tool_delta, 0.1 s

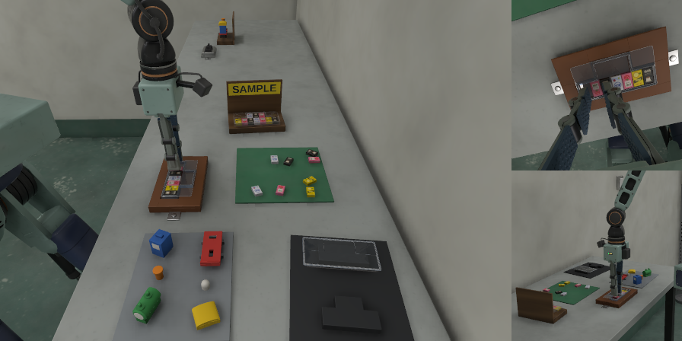R -171 420 608, 1 100 0, 2 0 -100, 21. Camera 1272, 0 60 80, 100 0 0

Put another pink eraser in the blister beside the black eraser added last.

R526503484500500494500
